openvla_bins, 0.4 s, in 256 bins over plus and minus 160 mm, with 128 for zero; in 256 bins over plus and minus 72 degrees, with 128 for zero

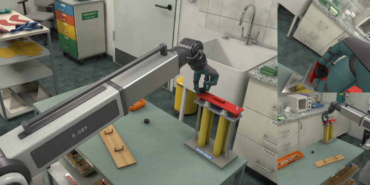R 260 -14 1144, -2 87 48, 81 -27 52, 33, tips 15 24 122, 24 72 123, 6 72 123, -9 31 76, -18 32 68. Base. Camera 818, 2 -87 -49

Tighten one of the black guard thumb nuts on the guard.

128 128 128 129 58 88 90 128 128 128 128 127 128 128 128 128 128 128 129 128 128 128 128 128 128
